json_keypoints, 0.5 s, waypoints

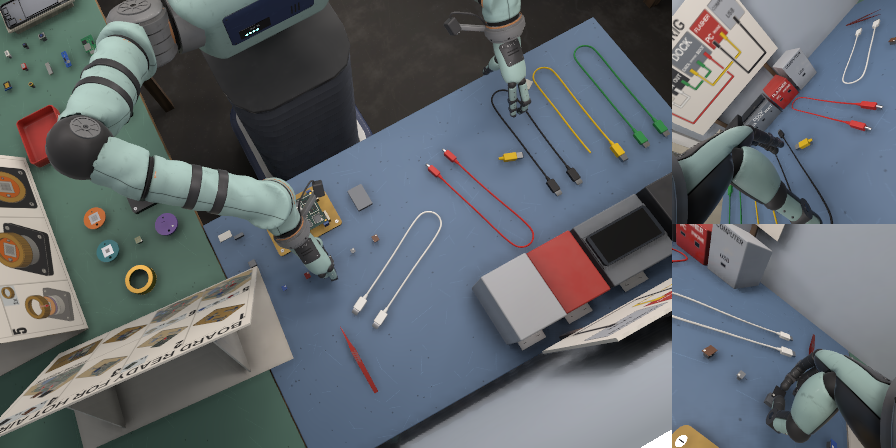R 604 -129 24, -4 17 -98, 100 -4 -5, 4, tips 15 27 90, 15 50 92, 5 36 58. L 492 305 104, -1 0 -100, -100 0 1, 81, tips 13 10 103, 18 -89 104, 3 -90 105. Base. Camera 846 -132 1000, -29 5 -95, 46 88 -10
{"right": {"points": [609.1, -150.4, 142.4, 592.3, -129.0, 25.0, 615.8, -129.9, 23.8], "thumb": [14.5, 26.8, 90.2], "index": [15.2, 49.5, 91.7], "middle": [5.3, 36.3, 57.9]}, "left": {"points": [492.5, 305.0, 223.7, 441.5, 304.9, 104.0, 542.1, 305.0, 103.5], "thumb": [12.7, 10.3, 103.3], "index": [17.8, -89.0, 104.3], "middle": [3.4, -89.5, 105.2]}, "base": [0.0, 0.0, 0.000]}

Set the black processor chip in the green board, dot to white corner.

{"right": {"points": [582.6, -147.6, 160.0, 576.3, -121.2, 42.7, 595.1, -128.7, 41.7], "thumb": [14.7, 29.3, 89.2], "index": [15.9, 47.5, 91.2], "middle": [5.2, 36.3, 57.8]}, "left": {"points": [492.6, 305.2, 223.6, 441.6, 305.0, 103.9, 542.2, 305.1, 103.3]}, "base": [0.1, -0.1, 0.000]}
